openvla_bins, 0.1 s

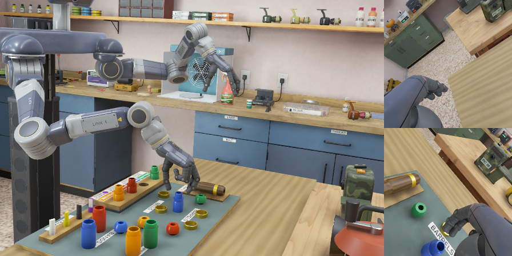R -37 168 1194, -6 97 21, 100 7 -5, 43, tips 15 18 124, 24 76 125, 7 75 126, -10 40 66, -21 39 59. L 105 -140 1558, -6 97 22, -95 -13 30, 96, tips 15 12 123, 21 -106 124, 4 -106 125, -13 -107 122, -28 -104 102. Base. Camera 511, 6 -97 -22

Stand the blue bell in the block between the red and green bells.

128 134 129 128 128 128 114 128 128 128 128 128 128 128 128 128 128 128 128 128 128 128 128 128 128 128 128 128 255 128 128 128 128 128 128 128 128 128 128 128 128 128 128 128 128 128 128
